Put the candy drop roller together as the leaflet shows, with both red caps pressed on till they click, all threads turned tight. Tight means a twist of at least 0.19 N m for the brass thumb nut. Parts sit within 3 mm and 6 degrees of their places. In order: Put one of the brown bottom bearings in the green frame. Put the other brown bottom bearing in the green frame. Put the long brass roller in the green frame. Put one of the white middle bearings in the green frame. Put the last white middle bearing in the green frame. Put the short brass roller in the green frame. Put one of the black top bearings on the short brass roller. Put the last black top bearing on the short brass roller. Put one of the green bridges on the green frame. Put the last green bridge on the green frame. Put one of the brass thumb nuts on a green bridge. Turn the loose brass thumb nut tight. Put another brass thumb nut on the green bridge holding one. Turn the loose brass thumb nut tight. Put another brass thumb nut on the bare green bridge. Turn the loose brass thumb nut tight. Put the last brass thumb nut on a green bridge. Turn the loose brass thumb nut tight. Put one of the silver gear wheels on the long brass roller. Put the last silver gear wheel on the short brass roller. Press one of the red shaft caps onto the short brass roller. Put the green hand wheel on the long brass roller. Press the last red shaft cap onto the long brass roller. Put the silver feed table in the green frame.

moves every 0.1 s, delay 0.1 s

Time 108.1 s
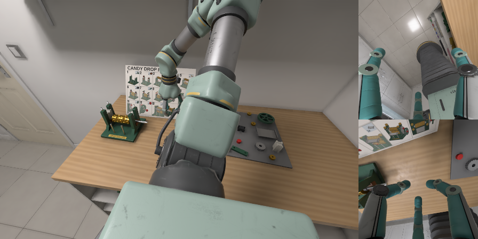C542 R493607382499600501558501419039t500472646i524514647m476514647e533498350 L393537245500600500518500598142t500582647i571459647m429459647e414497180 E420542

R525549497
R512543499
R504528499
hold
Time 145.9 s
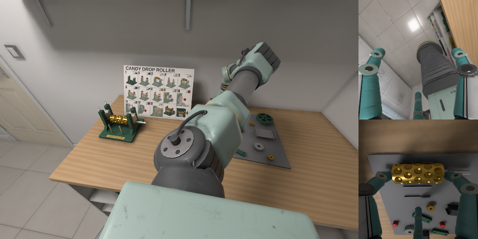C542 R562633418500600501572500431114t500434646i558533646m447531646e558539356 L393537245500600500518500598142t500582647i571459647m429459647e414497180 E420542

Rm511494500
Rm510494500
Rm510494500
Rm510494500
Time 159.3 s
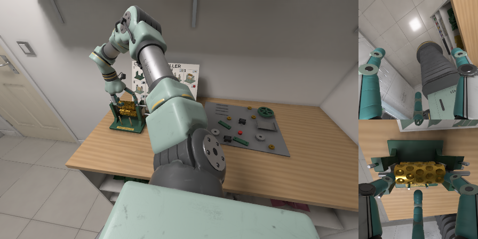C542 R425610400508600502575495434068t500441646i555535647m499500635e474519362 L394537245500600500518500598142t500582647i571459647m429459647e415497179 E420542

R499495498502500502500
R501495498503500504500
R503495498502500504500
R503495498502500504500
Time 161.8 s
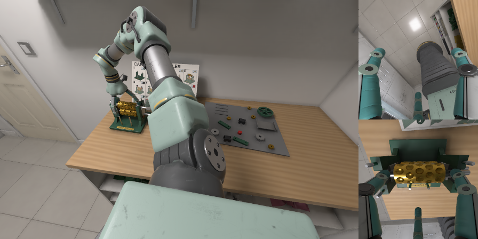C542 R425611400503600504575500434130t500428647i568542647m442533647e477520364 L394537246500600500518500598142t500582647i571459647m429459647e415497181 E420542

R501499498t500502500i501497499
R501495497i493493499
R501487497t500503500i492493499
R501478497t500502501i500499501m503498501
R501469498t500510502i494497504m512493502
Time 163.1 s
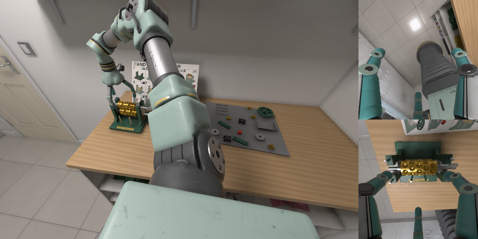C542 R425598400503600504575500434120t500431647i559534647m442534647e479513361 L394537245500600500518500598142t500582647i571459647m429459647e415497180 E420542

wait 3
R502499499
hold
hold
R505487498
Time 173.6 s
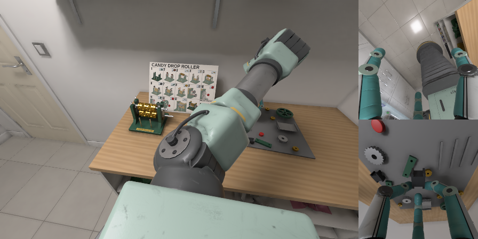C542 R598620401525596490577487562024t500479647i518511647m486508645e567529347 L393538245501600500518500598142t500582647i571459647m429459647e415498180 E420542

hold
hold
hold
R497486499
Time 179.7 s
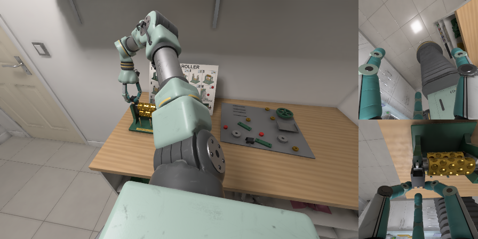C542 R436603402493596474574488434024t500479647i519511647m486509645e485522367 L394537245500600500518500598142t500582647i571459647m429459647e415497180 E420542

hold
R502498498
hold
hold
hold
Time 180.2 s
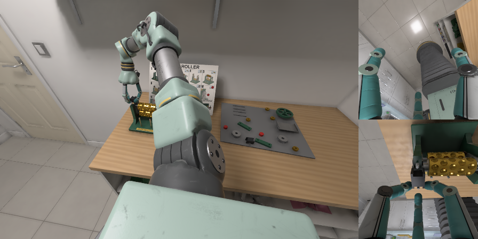C542 R436603402493596474574488434024t500479647i519511647m486509645e486523367 L394537245500600500518500598142t500582647i571459647m429459647e415497180 E420542

R501499499
R501500499
R502503499
R502505498
R502506498
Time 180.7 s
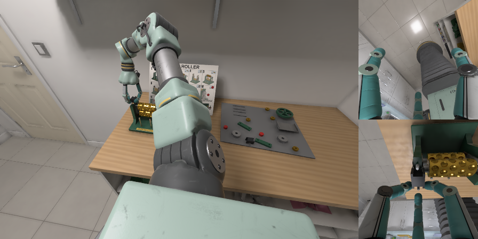C542 R436605402493596474574488434024t500479647i519511647m486509645e485523367 L394537245500600500518500598142t500582647i571459647m429459647e415497180 E420542

R501506498
R501504498
hold
hold
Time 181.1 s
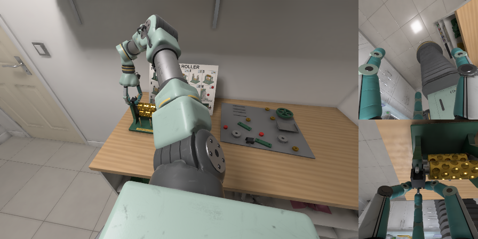C542 R436607402493596474574488434024t500479647i519511647m486509645e485524368 L394537245500600500518500598142t500582647i571459647m429459647e415497180 E420542

hold
hold
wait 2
R501495498
R501492498
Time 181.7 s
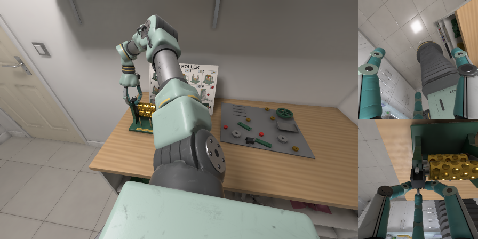C542 R436607402493596474574488434024t500479647i519511647m486509645e485524368 L394537245500600500518500598142t500582647i571459647m429459647e415497180 E420542

R501489498
R502488498
R502490498
hold
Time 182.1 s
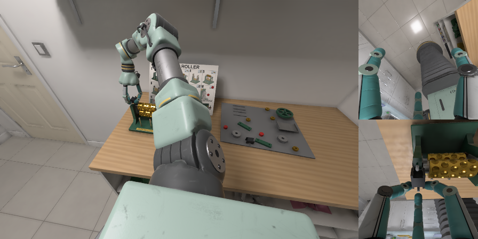C542 R436604402493596474574488434024t500479647i519511647m486509645e485523367 L394537245500600500518500598142t500582647i571459647m429459647e415497180 E420542

hold
hold
hold
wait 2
R501499500493499500500
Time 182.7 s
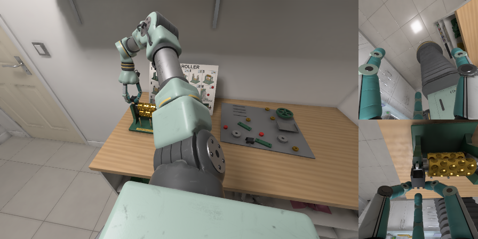C542 R436603402493596474574488434024t500479647i519511647m486509645e486523367 L394537245500600500518500598142t500582647i571459647m429459647e415497180 E420542

R501499501488499501500
R500499501488499501500
hold
hold
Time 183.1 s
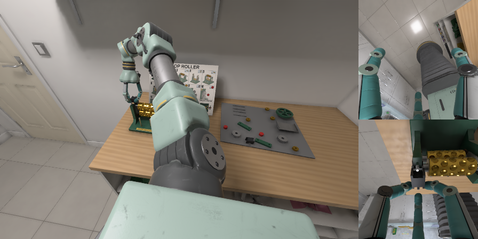C542 R436604403493593464575481436024t500479647i519511647m486508645e481529368 L394537245500600500518500598142t500582647i571459647m429459647e415497180 E420542

hold
hold
hold
hold
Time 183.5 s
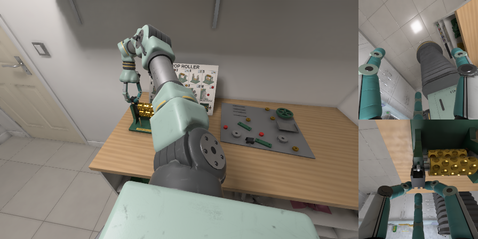C542 R436603403493593463575481437024t500479647i519511647m486508645e480530368 L394537245500600500518500598142t500582647i571459647m429459647e415497180 E420542

hold
R502499498501501500500
R503499497
R503501496
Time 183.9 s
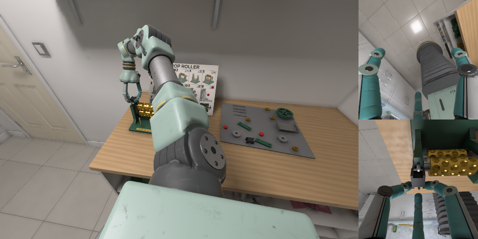C542 R436603403493593463575481436024t500479647i519511647m486508645e480530368 L394537245500600500518500598142t500582647i571459647m429459647e415497180 E420542

R503504496
R502506497
R501507498
hold
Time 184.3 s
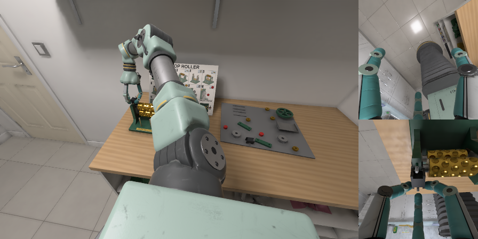C542 R436605402492593464574481436023t500480647i519511647m486508645e481530369 L394537245500600500518500598142t500582647i571459647m429459647e415497180 E420542

hold
hold
R502498498
hold
hold
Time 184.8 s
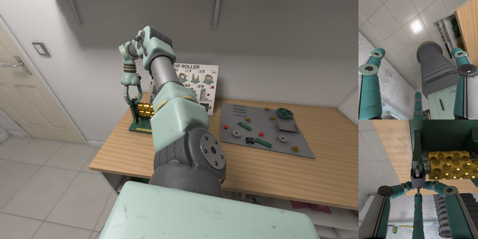C542 R436607402492593464574481436024t500479647i519511647m486508645e481531368 L394537245500600500518500598142t500582647i571459647m429459647e415497180 E420542

hold
hold
Ri497496498m499501500
Rt500503499m498501501
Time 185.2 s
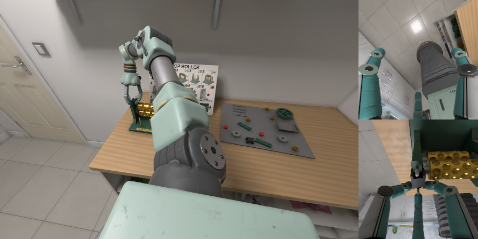C542 R436607403492593464574481436024t500479647i519511647m486509645e481531369 L394537245500600500518500598142t500582647i571459647m429459647e415497180 E420542

Ri497497499
Rm498501501
hold
Rt500502499i497497499
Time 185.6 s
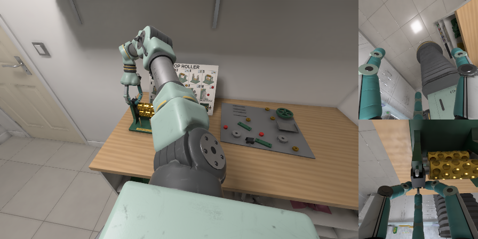C542 R436607403492593464574481436025t500479647i520511647m484509645e481531369 L394537245500600500518500598142t500582647i571459647m429459647e415497180 E420542

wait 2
R500500498m499500500
R499502498
R499504498
R500505498
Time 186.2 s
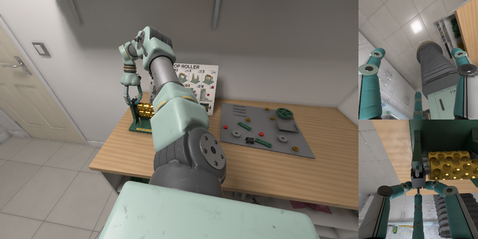C542 R436607403492593464574481436026t500479647i519512647m483510646e481531369 L394537245500600500518500598142t500582647i571459647m429459647e415497180 E420542

R500506498i498497499
R501506498
R501504498
R501503498
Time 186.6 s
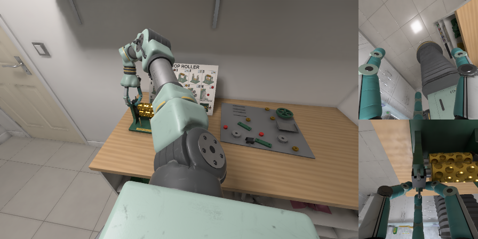C542 R436609403492593464574481436026t500479647i518513647m483510646e480533369 L394537245500600500518500598142t500582647i571459647m429459647e415497180 E420542

hold
hold
hold
R501499499500500500500
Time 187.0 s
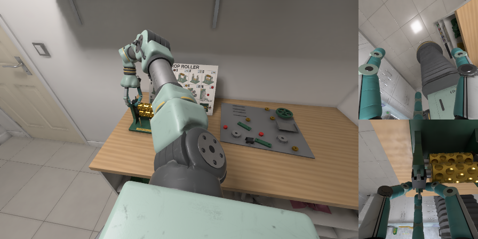C542 R435610403493593464574481436025t500480647i517513646m483510646e479533369 L394537246500600500518500598142t500582647i571459647m429459647e415497181 E420542

hold
hold
R501499498
R501498498
hold
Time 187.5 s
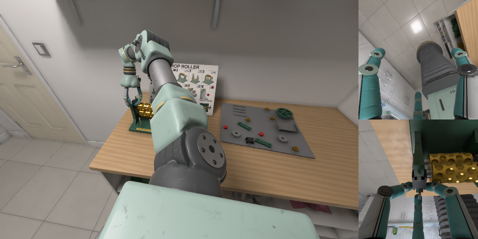C542 R436609403493593464574481436026t500480647i517514647m483510646e479533369 L394537246500600500518500598142t500582647i571459647m429459647e415497181 E420542

hold
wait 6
Rt500501500i500497499
Rt500501500i500499500
Rt500499500i501501500m499501500
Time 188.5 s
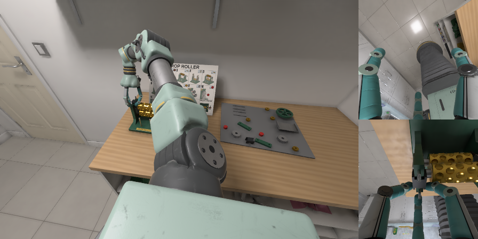C542 R435609403493593464574481436026t500480647i518514647m483510646e479533369 L394537245500600500518500598142t500582647i571459647m429459647e415497180 E420542

Rt500497500i503501500m497502500
Rt500495500i504502500m496502500
Ri504501500
Rt500497500i505501501
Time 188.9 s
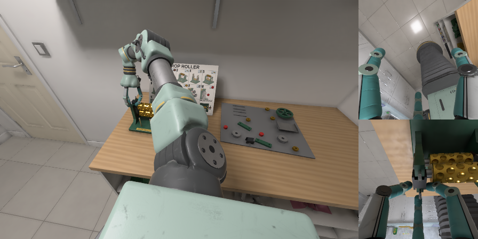C542 R435609403493593464574481436032t500476647i519515646m480512646e479533369 L394537245500600500518500598142t500582647i571459647m429459647e415497180 E420542

Ri505501501
R502494498i506501501
R503485498500500501500
R503475498t500498500i507501501m499501500
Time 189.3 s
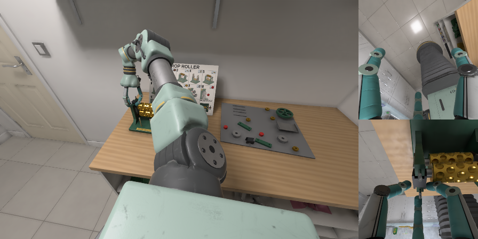C542 R436609403493593464574481436035t500474647i521516646m479512646e479533369 L394537245500600500518500598142t500582647i571459647m429459647e415497180 E420542

R502468497i505500501m498501501
R501470497i501498500
R501479496i498498500m498501501
Ri498498499m499501500
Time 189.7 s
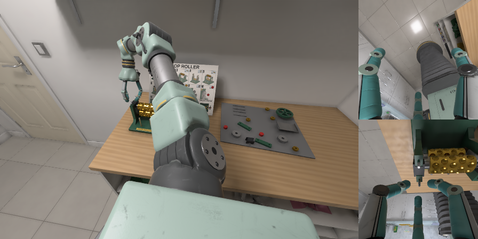C542 R436600403492593464574482436040t500472647i526515647m477513647e481528368 L394537245500600500518500598142t500582647i571459647m429459647e415497180 E420542

hold
hold
hold
R505486498
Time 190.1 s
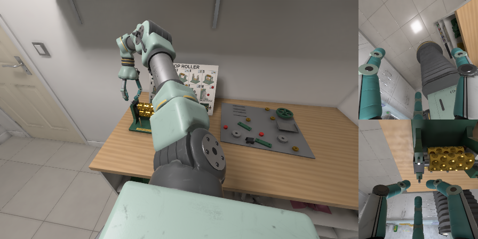C542 R436599403492593464574481436039t500472647i524514646m476514646e481527368 L394537245500600500518500598142t500582647i571459647m429459647e415497180 E420542

R511475497501501500500
R526471495502507497500e521472495
R543476492503514494500e536463493
R559488490504521491500e548461492
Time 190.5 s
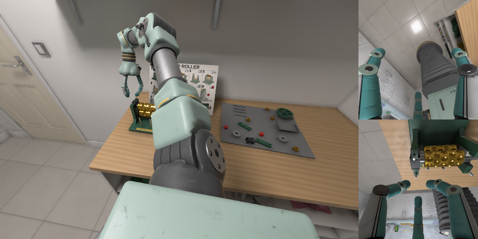C542 R440593402492593465572481433039t500472647i524514646m476514646e484523367 L394537245501600500518500598142t500582647i571459647m429459647e415497180 E420542

R568497489504524491500e557467492
R573505489504525490500e558474491
R574509489504525491500e553477488
R574510490504525491500e546477485
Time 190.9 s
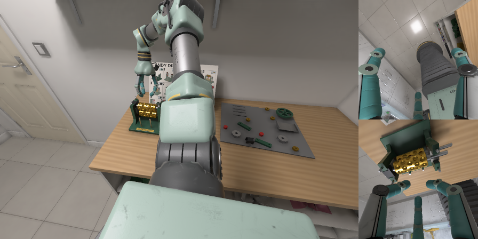C542 R463593400493596472547479414039t500472647i524514646m476514646e507509363 L394537245500600500518500598142t500582647i571459647m429459647e415497180 E420542

R574509489505525491500e539477482
R574508489505525491500
R574508489505526492500
R574508489505526493500
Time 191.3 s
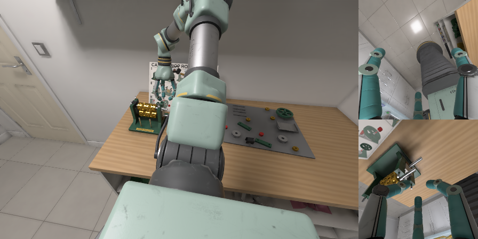C542 R484596397495598478523480405039t500472647i524514646m476514646e517503358 L394537245501600500518500598142t500582647i571459647m429459647e415497180 E420542

R574509490505526493500
R574509490505526494500
R573509490505526494500
R573508490505526495500
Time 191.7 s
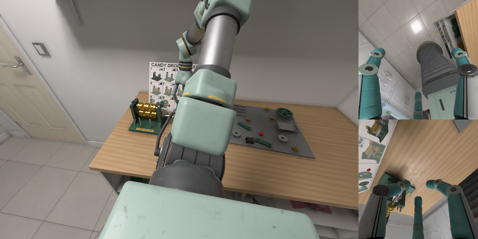C542 R507599395496599485493485401039t500472647i524514646m476514646e527497352 L394537245500600500518500598142t500582647i571459647m429459647e415497181 E420542

R573508489506525495500e518493486
R574508489506525495500
R574509489506526495500
R573511490506527496500
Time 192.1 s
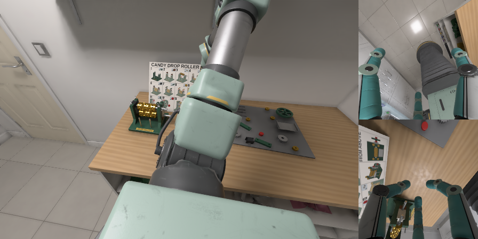C542 R531602392498600492464492407039t500472647i524514646m476514646e535495346 L393537245500600500518500598142t500582647i571459647m429459647e415497181 E420542

R571515490506528497500
R561528492506523498500
R548542493504517498500
R530549495
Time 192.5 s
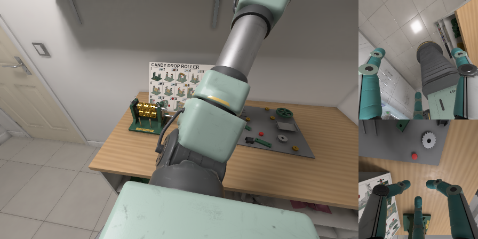C542 R552609390500600499439499421039t500472647i524514646m476514646e543496344 L393537246500600500518500598142t500582647i571459647m429459647e414497181 E420542

R516546497
R506532499
hold
R500505498
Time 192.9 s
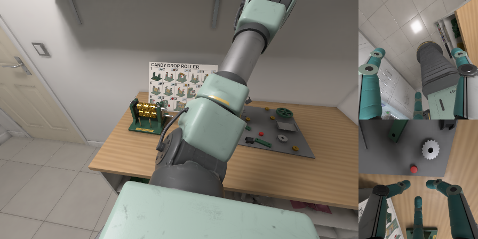C542 R558623389500600499435500424039t500472647i524514646m476514646e548506348 L393537246500600500518500598142t500582647i571459647m429459647e414497181 E420542

hold
hold
hold
hold
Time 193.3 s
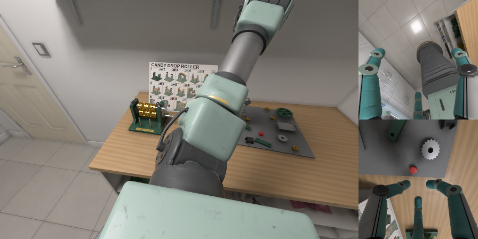C542 R558624389501600500435500424039t500472647i524514646m476514646e548507349 L393537245500600500518500598142t500582647i571459647m429459647e414497181 E420542

hold
R501499500
R501499500
hold
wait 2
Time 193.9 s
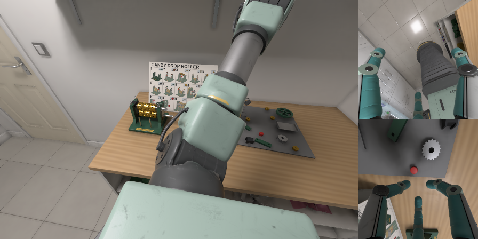C542 R558624390501600500435500424039t500472647i524514646m476514646e548507350 L393537245500600500518500598142t500582647i571459647m429459647e414497181 E420542

B498501500
R500499499 B490506500
B477514500
B464522500
B454528500
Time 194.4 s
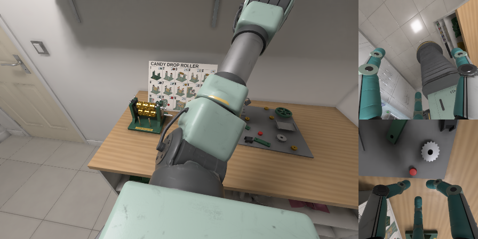C542 R559624389501600499435500424039t500472647i524514646m476514646e550507347 L394538245501600500518500598142t500582647i571459647m429459647e417497178 E420542

B450530500
B452529500
B461524500
B474516500
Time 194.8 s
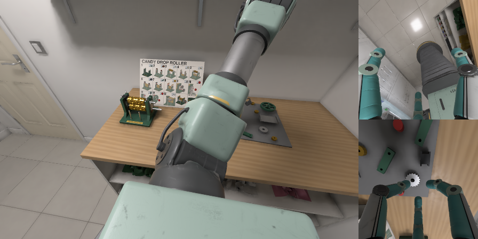C542 R558623390500600500435500424039t500472647i524514646m476514646e547507350 L394536245500600501518499598142t500582647i571459647m429459647e413497181 E420542

hold
hold
hold
hold
